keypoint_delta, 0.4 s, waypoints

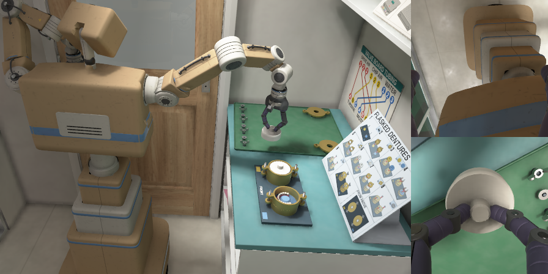R 306 764 1184, 0 100 1, -83 0 56, 17, tips 0 -16 145, 0 17 146. L -518 724 1352, 0 100 0, 100 0 -7, 126, tips 0 75 146, 0 -74 147. Base. Camera 895, 2 57 82, 100 -4 0

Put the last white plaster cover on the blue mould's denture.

R503485333487500506511500490t500512495i500481492 L500500500500500500500500500 B500500500
